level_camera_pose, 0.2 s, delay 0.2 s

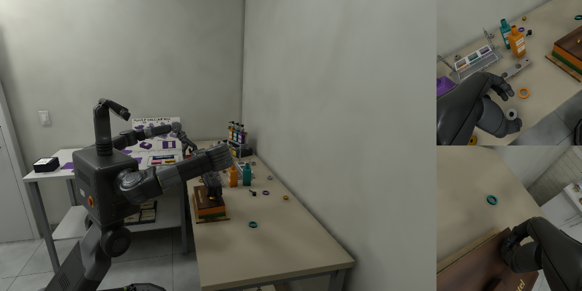R -18 630 1050, 2 100 0, 59 -1 -81, 0, tips 23 49 119, 23 58 124, 7 60 124, -10 42 58, -22 41 52. L -187 576 1450, -7 94 -34, -100 -7 1, 42, tips 16 -18 125, 24 -75 125, 6 -75 125, -10 -40 66, -21 -39 60. Base. Camera 719, 0 32 95, 100 0 0
R496657512502600500559499419000t500500500i500500500m500500500r500500500l500500500 L453644612493594466400493501042t500500500i500500500m500500500r500500500l500500500 B500500500

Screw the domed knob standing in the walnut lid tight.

R494658513500600500560499420043t488463506i501514501m500511501r500499508l501498507 L453644612493594466400493501035t499497500i500503500m500503500r499500500l500499500
